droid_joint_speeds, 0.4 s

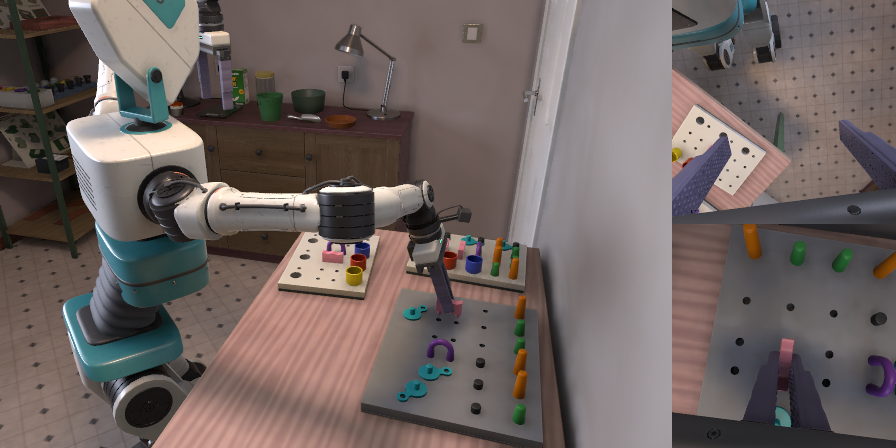R joints 110 59 -124 93 -101 71 88, 534 -435 868, 22 -26 -94, -78 -63 0, 12. L joints 159 42 -114 101 143 -107 56, 309 208 1214, 0 0 -100, 0 100 0, 128. Torso joints 322. Camera -212 -1112 1555, 50 74 -45, 83 -56 0

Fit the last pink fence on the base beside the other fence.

[0.24, -0.08, 0.16, 0.31, 0.13, 0.38, 0.23, 1.00, 0.00, 0.00, 0.00, -0.01, 0.00, 0.00, 0.00, 0.00, -0.002]
